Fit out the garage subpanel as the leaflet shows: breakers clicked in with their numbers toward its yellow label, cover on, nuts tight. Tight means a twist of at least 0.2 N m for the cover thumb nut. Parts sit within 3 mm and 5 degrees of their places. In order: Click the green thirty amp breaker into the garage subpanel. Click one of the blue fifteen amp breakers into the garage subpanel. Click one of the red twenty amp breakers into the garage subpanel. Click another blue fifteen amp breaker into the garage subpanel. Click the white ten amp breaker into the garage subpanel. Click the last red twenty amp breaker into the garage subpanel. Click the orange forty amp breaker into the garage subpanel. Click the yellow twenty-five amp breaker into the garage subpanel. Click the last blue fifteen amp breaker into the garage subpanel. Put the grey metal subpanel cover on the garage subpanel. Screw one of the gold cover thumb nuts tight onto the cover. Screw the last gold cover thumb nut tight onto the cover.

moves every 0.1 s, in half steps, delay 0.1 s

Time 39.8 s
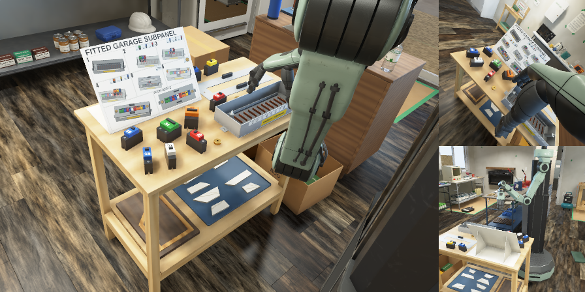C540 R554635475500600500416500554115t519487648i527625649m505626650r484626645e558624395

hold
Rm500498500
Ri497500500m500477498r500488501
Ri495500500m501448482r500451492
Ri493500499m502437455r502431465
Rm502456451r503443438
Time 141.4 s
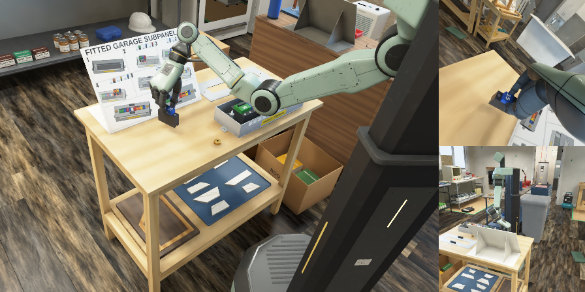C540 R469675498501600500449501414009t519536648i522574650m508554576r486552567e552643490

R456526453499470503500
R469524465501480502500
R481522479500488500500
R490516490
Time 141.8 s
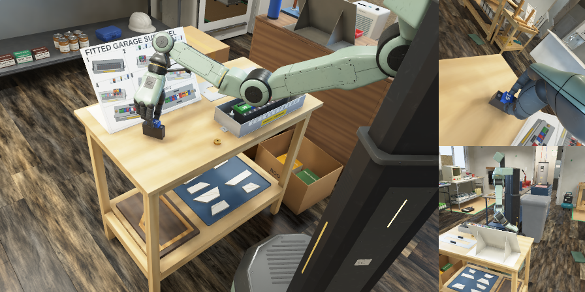C540 R461681489501600501466501406009t519536648i522574650m508554576r486552567e545635488

R496510498499498503500
R500504500
R500504500
hold
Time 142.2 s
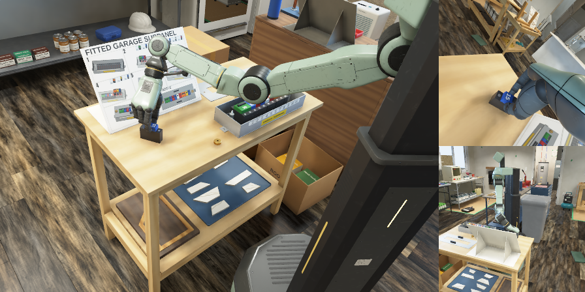C540 R460683488500600500469500405009t520536648i522574650m508554576r486552567e544633487

hold
R500500500
hold
hold
hold
R500500500
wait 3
Rt504520494i503481493
Rt502509498i501491498
R500504500t499500500i499500500
Rt500499500i500501500
hold
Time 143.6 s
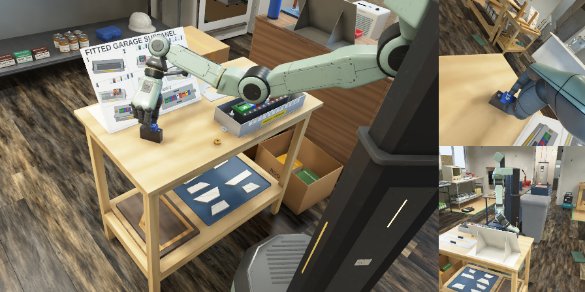C540 R460683488500600500469500405011t520534649i521574650m508554576r486552567e544634487

Rt500500499i500501500
Rt500499500i500502500
Rt500495500i499507500m500499502r500499502
Rt500490500i498510499m500501505r500498506
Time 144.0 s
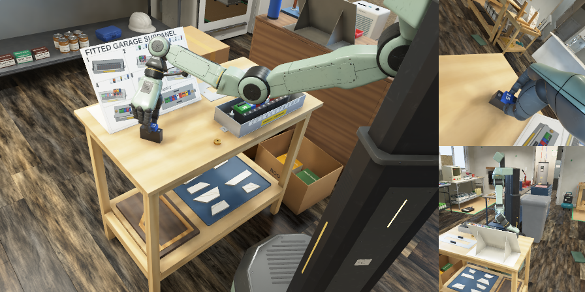C540 R460684488500600500469500405014t519532648i521577650m508554576r486552567e544634487

Rt500489500i498511499m500498509
Rt500489500i499511500m500498509r501499507
Rt500490500i500511500m500499507r501499506
Rt500490500i500511500m500500504r500499505
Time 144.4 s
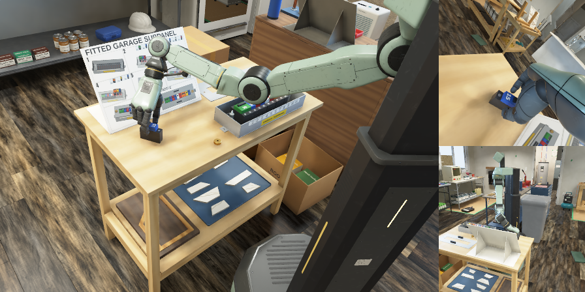C540 R460684488500600500469500405033t519519648i519591650m508552586r486550575e544634487

Rt500489500i500511500r500499503
Rt500489500i500511500m500500501
Rt500492500i500508500m500500501
Rt500496500r500500501
